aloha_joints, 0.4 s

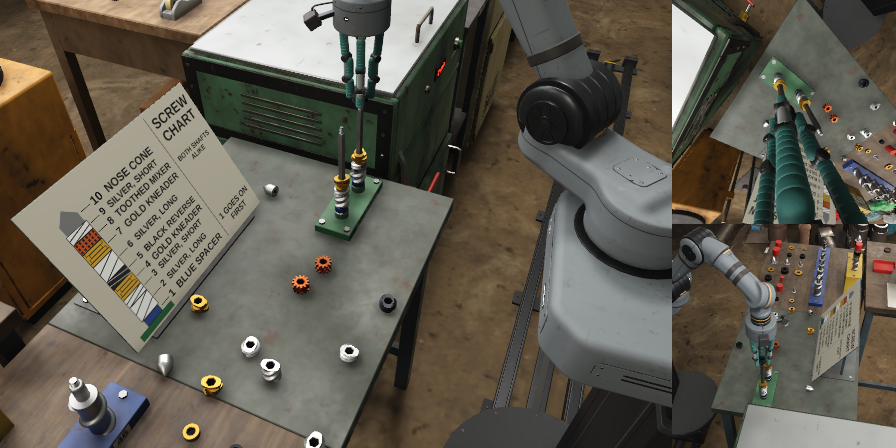R joints 42 -13 31 89 -20 70 57, 522 -298 259, -1 0 -100, -97 26 1, 30. Torso joints 819. Base. Camera 265 612 841, 23 -67 -70, -95 -32 -1
[0.738, -0.235, 0.548, 1.557, -0.345, 1.226, 0.990, 0.24, 0.819, 0.000, 0.000, 0.000]

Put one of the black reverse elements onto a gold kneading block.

[0.738, -0.235, 0.559, 1.578, -0.331, 1.187, 1.004, 0.20, 0.819, 0.000, 0.000, 0.000]
